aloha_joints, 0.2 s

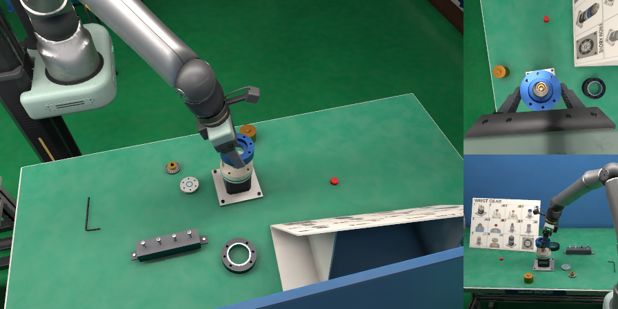R joints 77 35 29 100 -2 36 -50, 412 -438 152, 33 -2 -94, -6 -100 0, 77. Torso joints 522. Camera 291 -962 827, 13 60 -79, 97 -23 -2
[1.341, 0.607, 0.501, 1.748, -0.032, 0.627, -0.870, 0.70, 0.522]

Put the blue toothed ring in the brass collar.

[1.345, 0.604, 0.503, 1.756, -0.031, 0.617, -0.874, 0.61, 0.522]
